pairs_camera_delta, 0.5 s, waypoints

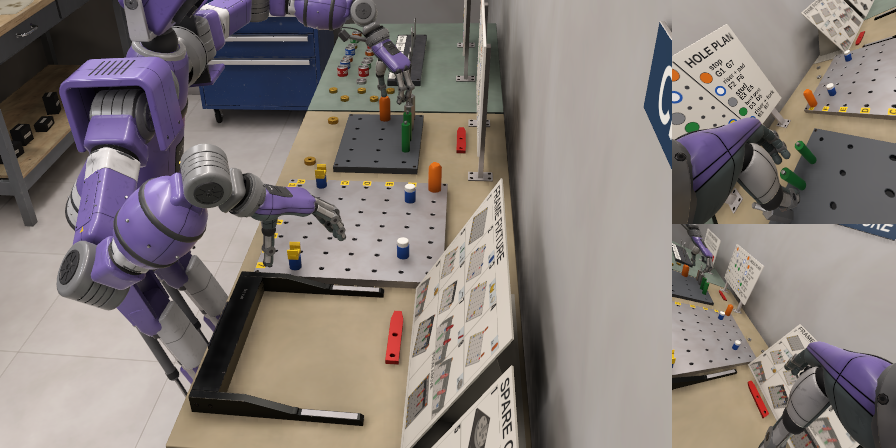R -56 31 1192, 21 77 60, 87 -43 24, 96, tips 15 -12 123, 21 106 124, 4 106 125, -13 107 122. L 148 -335 1932, 6 83 55, -72 -35 60, 44, tips 15 -17 124, 24 -76 126, 7 -76 125, -10 -40 66. Base. Camera 924, -6 -83 -55

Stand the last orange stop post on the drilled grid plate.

R: position x=+0 y=+0 z=+0 thumb thumb_x=+0 thumb_y=+0 thumb_z=+0 index index_x=+0 index_y=+0 index_z=+0 middle middle_x=+0 middle_y=+0 middle_z=+0 ring ring_x=+0 ring_y=+0 ring_z=+0 | L: position x=-13 y=-52 z=+108 rotation rx=+0.0 ry=-3.5 rz=-2.3 grip=+1 thumb thumb_x=+0 thumb_y=+0 thumb_z=+0 index index_x=+0 index_y=-1 index_z=+0 ring ring_x=+0 ring_y=+0 ring_z=+0 | base forward=+0 left=+0 turn_left=+0.0
